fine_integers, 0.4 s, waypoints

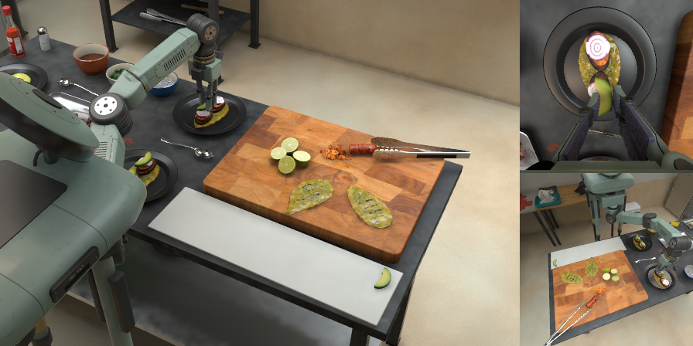R 861 106 83, 0 0 -100, -4 -100 0, 19. Base. Camera -512 -810 1228, 67 36 -66, 48 -88 1
86067,10569,8261,31378,-675,70,1896,0,0,0

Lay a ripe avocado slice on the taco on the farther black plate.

85717,11969,5382,31363,-1121,37,1848,-1,1,-1
